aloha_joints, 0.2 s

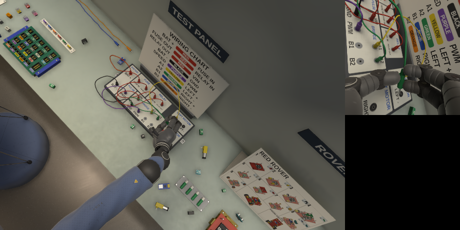R joints 80 71 -96 82 -28 25 103, 915 -556 142, 57 55 -61, 77 -8 64, 4, tips 0 -16 158, 15 10 160, -15 11 160. Torso joints 722. Base. Camera 619 -747 1277, 28 17 -94, 83 -53 15
[1.404, 1.236, -1.671, 1.428, -0.491, 0.431, 1.806, 0.03, 0.000, -0.016, 0.158, 0.015, 0.010, 0.160, -0.015, 0.011, 0.160, 0.722, 0.000, 0.000, 0.000]

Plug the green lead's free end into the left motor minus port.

[1.279, 1.159, -1.540, 1.263, -0.414, 0.530, 2.209, 0.00, 0.000, -0.012, 0.156, 0.015, 0.008, 0.159, -0.015, 0.008, 0.159, 0.722, 0.000, 0.000, 0.000]
